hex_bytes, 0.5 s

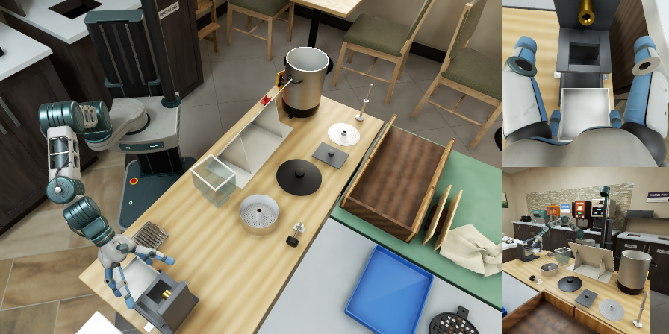R -314 980 352, 52 74 -43, -85 42 -32, 160, tips 0 -106 151, 107 0 151, 0 88 157, -88 0 157. Base. Camera 1862, 1 78 62, 100 -1 0

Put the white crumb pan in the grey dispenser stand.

7BB7F09097DE8117FA000800800800800800800800800800800800800800800800
